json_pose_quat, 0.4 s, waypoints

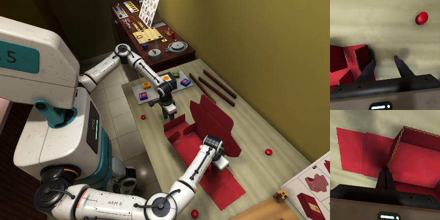R 609 -137 17, 16 7 -98, -38 92 1, 2. L 458 206 14, 0 0 -100, -31 95 0, 69. Base. Camera 382 -484 874, 6 67 -74, 97 -21 -11
{"right": {"position": [0.609, -0.137, 0.017], "rotation": [0.088, -0.194, 0.977, 0.021], "gripper": 0.002}, "left": {"position": [0.458, 0.206, 0.014], "rotation": [0.001, 0.159, -0.987, -0.002], "gripper": 0.069}, "base": [0.000, 0.000, 0.000]}

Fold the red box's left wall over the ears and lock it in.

{"right": {"position": [0.608, -0.136, 0.000], "rotation": [0.084, -0.200, 0.976, 0.022], "gripper": 0.000}, "left": {"position": [0.462, 0.200, 0.012], "rotation": [0.001, 0.155, -0.988, -0.002], "gripper": 0.070}}
